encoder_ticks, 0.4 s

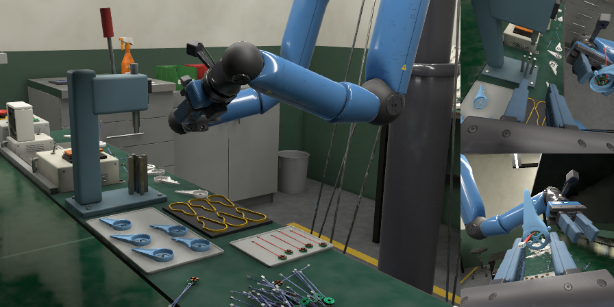R joints 0 7 70 105 -102 77, 430 -6 239, -15 94 30, 99 14 6, 39. L joints 7 4 108 56 -91 121, 510 80 239, 28 -80 -53, -92 -38 8, 30. Torso joints 718. Base. Camera 740 1178 426, -28 -93 -24, -96 28 1
2048,2129,2850,3248,884,2923,39,2123,2092,3278,2682,1010,3420,30,718,0,0,2048

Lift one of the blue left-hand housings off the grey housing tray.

2061,2105,3015,2957,896,2993,29,2156,2143,3107,2602,1111,3353,30,718,0,0,2048
